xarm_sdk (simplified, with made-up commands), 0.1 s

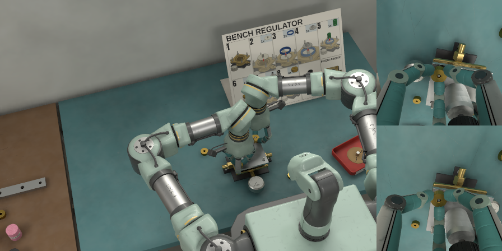R 521 -41 86, 0 0 -100, -94 34 0, 18, tips 0 -18 146, 15 8 146, -14 8 145. L 440 41 86, 0 0 -100, 77 64 0, 18, tips 0 16 146, 15 -9 146, -16 -9 146. Base. Camera -473 340 1523, 61 -10 -79, -26 -96 -7
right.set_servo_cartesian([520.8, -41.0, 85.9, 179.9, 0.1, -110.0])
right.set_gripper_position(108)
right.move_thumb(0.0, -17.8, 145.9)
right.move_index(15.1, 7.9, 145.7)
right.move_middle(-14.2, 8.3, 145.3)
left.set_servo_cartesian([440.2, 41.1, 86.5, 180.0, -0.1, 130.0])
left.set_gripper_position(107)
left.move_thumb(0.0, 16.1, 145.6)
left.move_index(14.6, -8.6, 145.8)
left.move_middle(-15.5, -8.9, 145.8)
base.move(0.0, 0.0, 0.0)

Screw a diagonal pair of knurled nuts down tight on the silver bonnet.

right.set_servo_cartesian([521.3, -41.3, 84.4, 179.9, 0.1, -140.2])
right.set_gripper_position(19)
right.move_thumb(0.0, -4.4, 139.6)
right.move_index(1.4, -3.6, 136.7)
right.move_middle(-1.3, -0.8, 138.0)
left.set_servo_cartesian([440.1, 41.3, 85.5, 180.1, 0.0, 99.8])
left.set_gripper_position(19)
left.move_thumb(0.0, 3.3, 139.2)
left.move_index(-1.4, -0.5, 137.5)
left.move_middle(1.4, 0.6, 136.4)
